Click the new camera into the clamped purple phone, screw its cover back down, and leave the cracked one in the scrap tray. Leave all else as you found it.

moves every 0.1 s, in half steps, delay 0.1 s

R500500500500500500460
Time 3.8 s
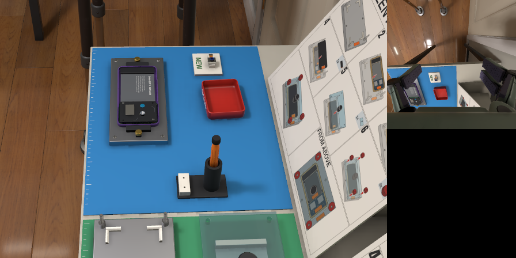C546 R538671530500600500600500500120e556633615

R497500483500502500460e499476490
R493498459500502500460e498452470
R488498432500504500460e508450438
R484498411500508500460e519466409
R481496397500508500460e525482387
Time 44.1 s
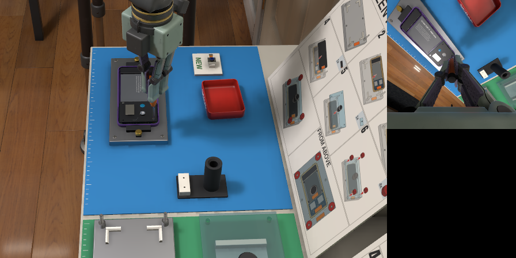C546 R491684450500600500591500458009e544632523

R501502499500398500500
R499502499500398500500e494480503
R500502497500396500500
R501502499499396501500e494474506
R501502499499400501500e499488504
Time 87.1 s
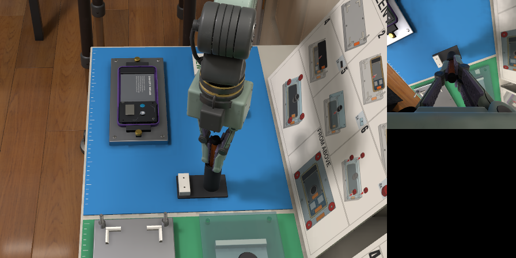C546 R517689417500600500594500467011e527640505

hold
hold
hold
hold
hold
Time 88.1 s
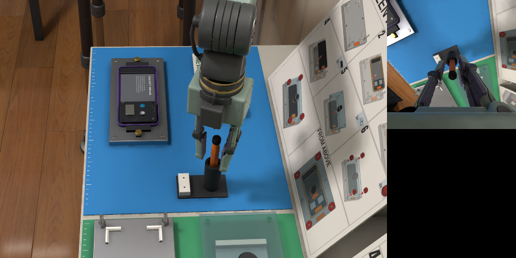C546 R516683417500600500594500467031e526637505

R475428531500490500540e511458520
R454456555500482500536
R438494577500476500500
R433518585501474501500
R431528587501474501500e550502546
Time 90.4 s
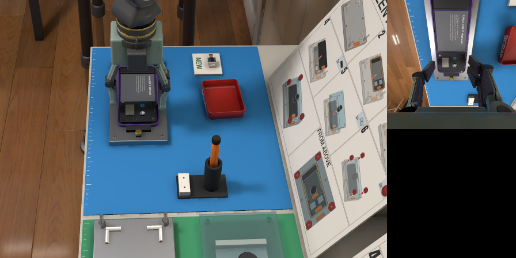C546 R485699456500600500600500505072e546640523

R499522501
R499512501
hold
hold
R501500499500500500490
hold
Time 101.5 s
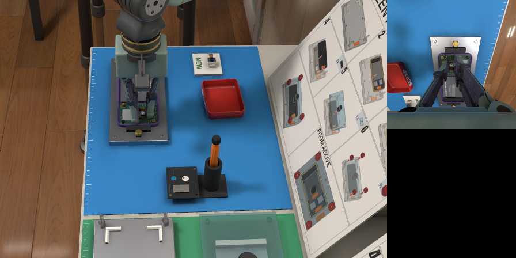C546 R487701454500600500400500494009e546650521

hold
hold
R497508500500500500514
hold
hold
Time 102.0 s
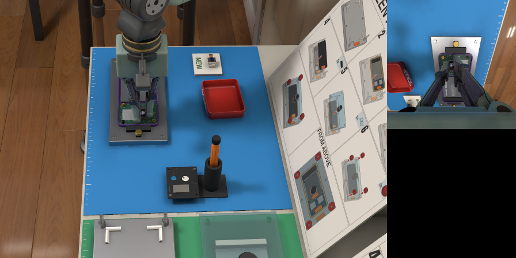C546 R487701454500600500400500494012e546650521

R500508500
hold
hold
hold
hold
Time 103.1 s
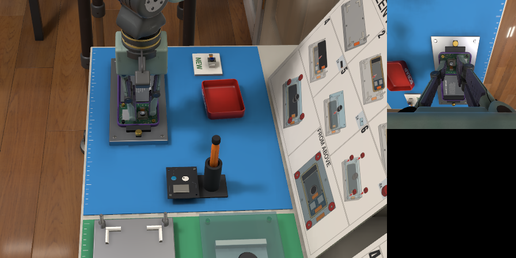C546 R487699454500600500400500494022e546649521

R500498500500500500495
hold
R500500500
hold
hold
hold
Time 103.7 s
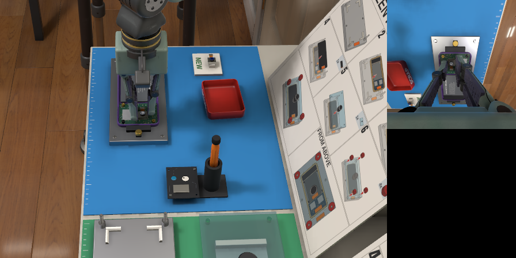C546 R487699454500600500400500494017e546649521

R500506500
R500512500
R500514500
R500510500
R500506500
hold
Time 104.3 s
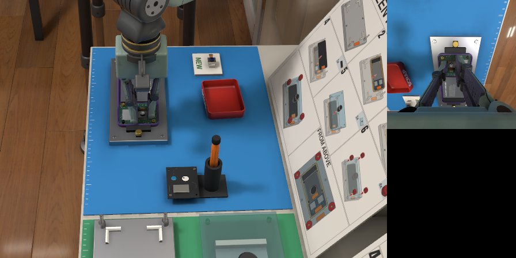C546 R487702454500600500400500494017e546651521

R500502500500500500491
hold
hold
hold
hold
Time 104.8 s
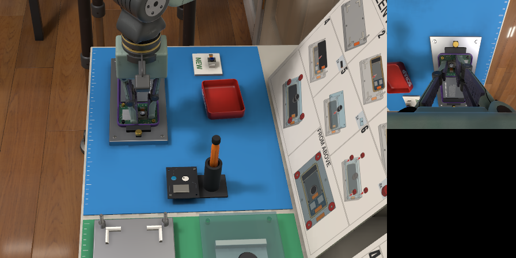C546 R487702454500600500400500494017e546651521

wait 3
R500500500
R500498500
R500496500
hold
R500494500
R500492500
R500490500
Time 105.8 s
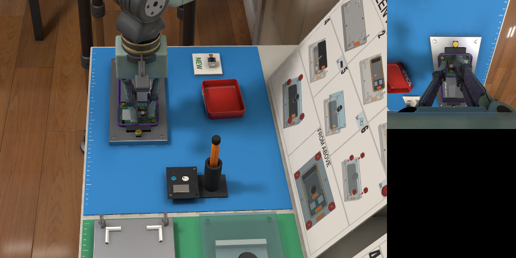C546 R487702454500600500400500494016e546651521

hold
R500488500e499490499
R500486500e499488499
R500484500e499490499
R500482500e499492499
R500480500e499492499
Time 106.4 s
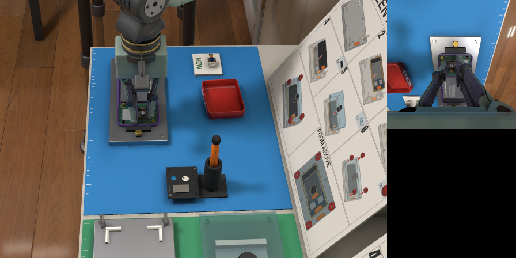C546 R487702454500600500400500494016e546650521

R500478500e499490499
R500474500e499488501
R500472500e500484503
Re499490499
hold
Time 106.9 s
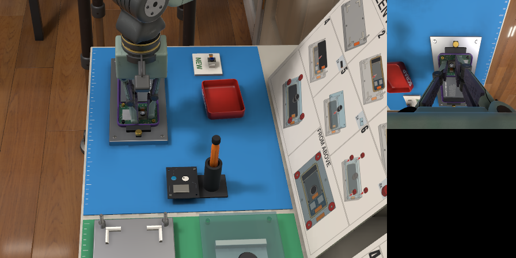C546 R487698453500600500400500494012e546648521

hold
hold
R500502500500500500495
hold
hold
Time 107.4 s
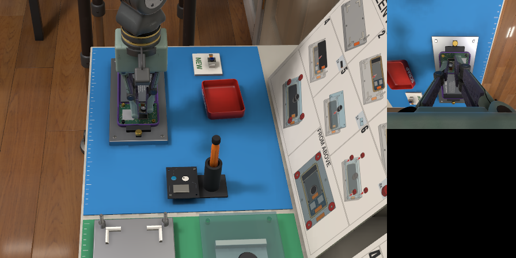C546 R487698454500600500400500494012e546648521

hold
R500500500500500500504
hold
hold
R501500501500500500510
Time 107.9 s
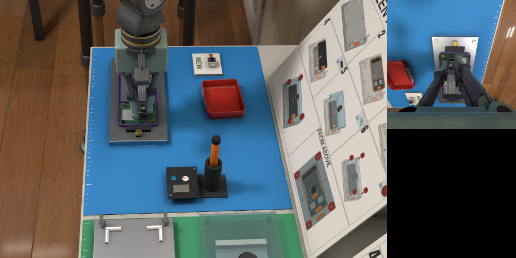C546 R487698454500600500400500494012e546648521

hold
R500500500
hold
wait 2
R500504500
R500510500
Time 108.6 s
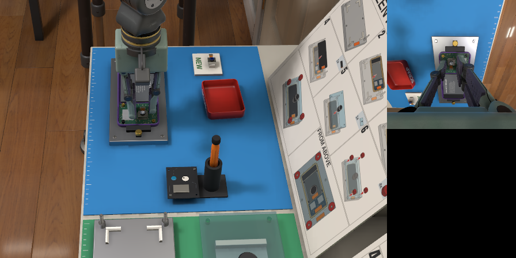C546 R487698454500600500400500494022e546649521

hold
hold
hold
R500500500500500500495
hold
hold
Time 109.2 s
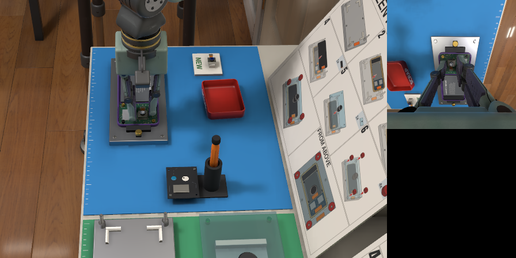C546 R487699454500600500400500494021e546649521

hold
hold
hold
R500506500
R500512500
R500514500
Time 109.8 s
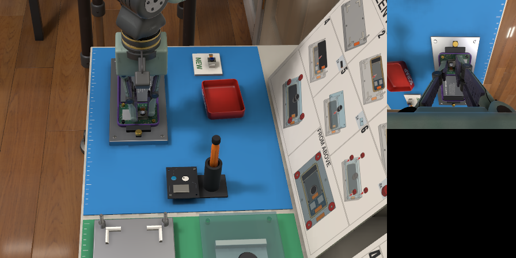C546 R487701454500600500400500494017e546650521

R500510500
R499510501
hold
R500504500500500500491
hold
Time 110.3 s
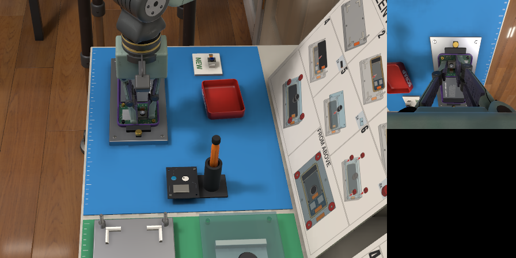C546 R487702454500600500400500494017e546651521

hold
hold
hold
hold
hold
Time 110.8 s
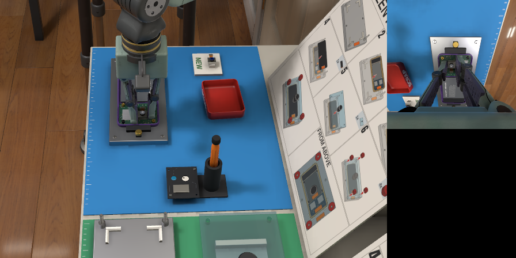C546 R487702454500600500400500494017e546651521

hold
R500500500
R500498500
hold
R500496500
R500494500
R500492500
R500490500
hold
R500488500
R500486500
R500484500
R500482500
R500480500
R500478500
R500474500
R500472500
hold
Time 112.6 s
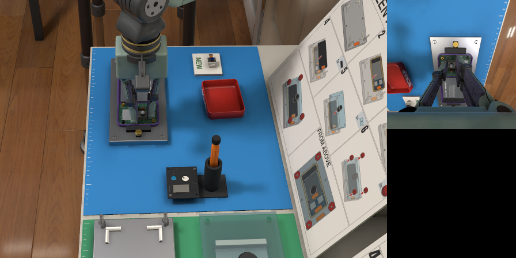C546 R487702454500600500400500494016e546651521

hold
hold
hold
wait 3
R516500507
R535486515501498501500e519492524
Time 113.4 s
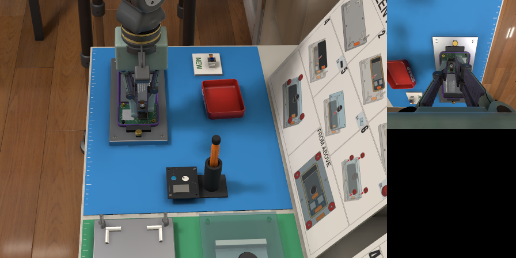C546 R487698453500600500400500494015e546649522

R562484525501496501500e533494544
R582494533500496500500e543498562
R594502536500496500500e544506569
R598500537501494499500e542506572
R596500536503494500500e534500568
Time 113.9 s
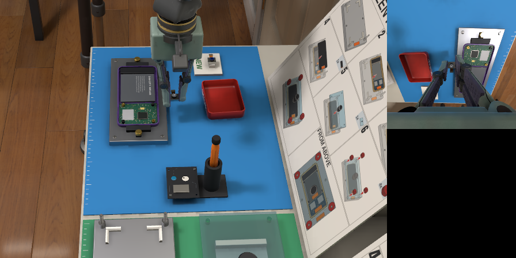C546 R506695461500600499400500491015e556649537

R591502536501494499500
R568510528
R543516517500498500500
R518514507
R507506501
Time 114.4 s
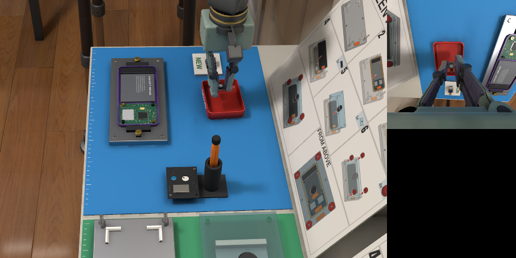C546 R523698468499600500401499487015e562651549

hold
hold
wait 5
R501514499
R501530499
R500536497
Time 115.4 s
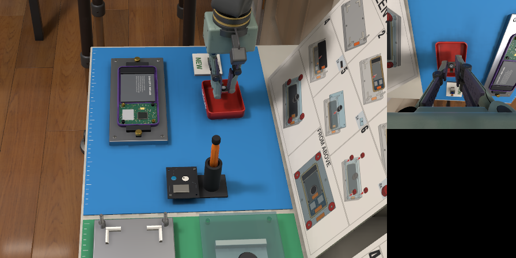C546 R524700468500600500401500487015e562653549

R499528499
R500514500
R500506500500500500511
hold
hold
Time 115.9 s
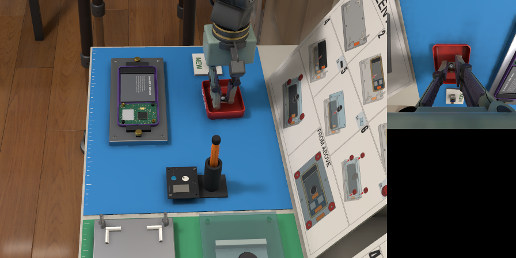C546 R524705467500600500401500487020e562655549

hold
hold
hold
R501472501
R499448510e500464503
R490448541499504499500
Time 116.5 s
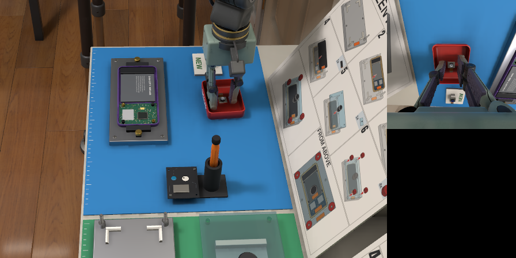C546 R524701468500600500401500487026e562652549

R485470578500508500500
R482486601500510500500e522496580
R481496602500508500500e516472583
R482506584501506501500e512470573
R488514558501506501500
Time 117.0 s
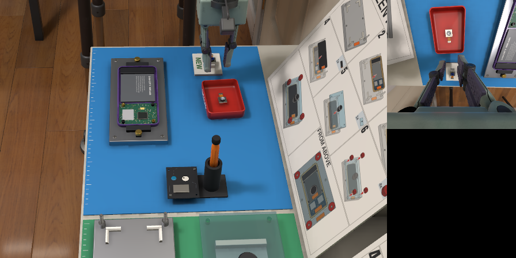C546 R520695488501600499400501494026e566646567

R495514528
hold
hold
R500500500
hold
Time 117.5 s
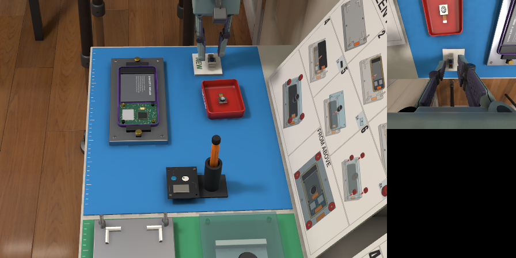C546 R519697494500600499400500496026e566647570

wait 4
R503512500500498500500
R504522499500496500500
R503526500
R501520499500498500500
R500512500
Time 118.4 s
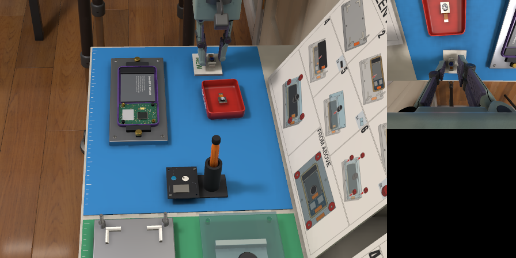C546 R519701494500600500400500494026e566650570

hold
hold
R501500501500500500485
hold
R500500500
hold
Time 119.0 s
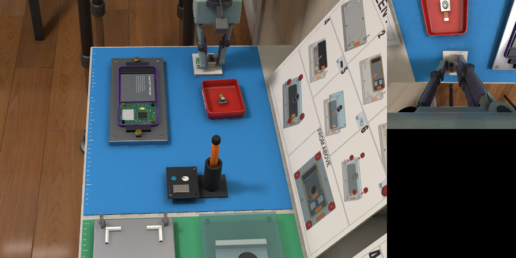C546 R519702494500600500400500493017e566650571

hold
hold
R500500500500500500494
hold
hold
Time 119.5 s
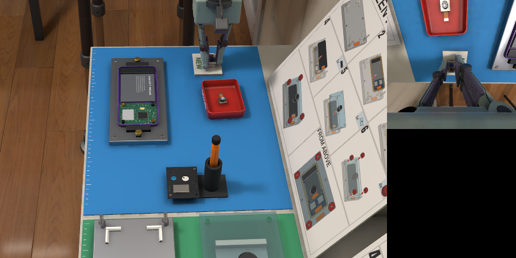C546 R519702494500600500400500494015e566650570

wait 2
R494474494
R486454483e496468476
R464462456
R441486428
R430500414
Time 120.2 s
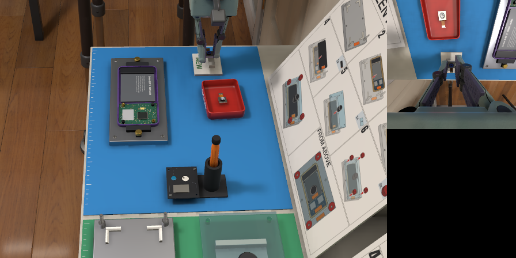C546 R514696488500600500400500493015e564645559

R429500413e464488391
R427500414e457486396
R426500413e450490397
R429500413499502499500e447494406
R433502417e444496414
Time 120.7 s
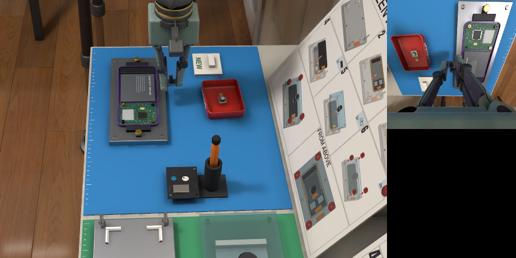C546 R496696465500600501400500494015e552643531

R451518441
R471528466499500501500
R490522487
R496510496
hold
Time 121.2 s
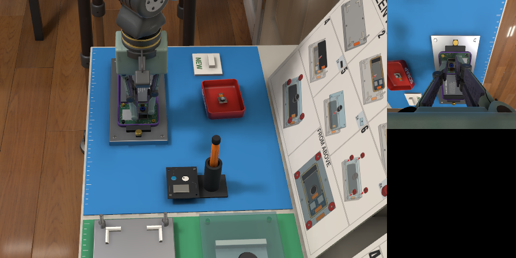C546 R487700454500600500400500494015e546645522

hold
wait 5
R500502500
R500506500
R500508500
R501506499
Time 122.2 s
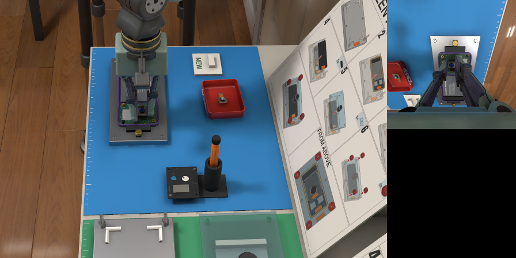C546 R487701454500600500400500494015e546646522

R501506499
R500506500
hold
hold
hold
R500504500500500500510
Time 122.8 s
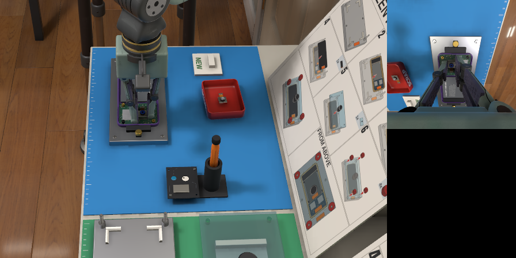C546 R487702454500600500400500494015e546646522

R500504500500500500505
hold
hold
R500498500
R500492500
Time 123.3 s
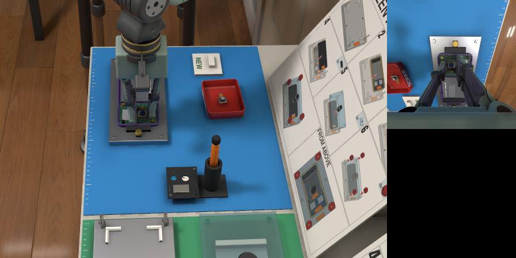C546 R487702454500600500400500494020e546646522

R501488499
hold
hold
hold
R500500500500500500492
hold
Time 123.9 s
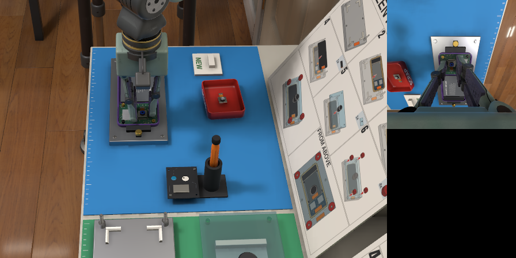C546 R487700454500600500400500494020e546645522

hold
hold
R500502500
R500506500
R500510500
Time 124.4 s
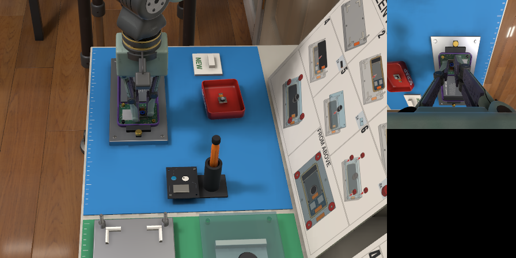C546 R487701454500600500400500494012e546646522

R500512500
R500518500
R500522500
R500524500
hold
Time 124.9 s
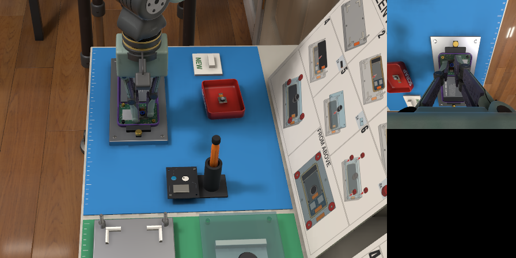C546 R487701454500600499400500494012e546646522

hold
hold
R500526500
R500530500
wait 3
R500504500e497494497
R499482499501496499540e499478501
R501470493500474500540e494474497
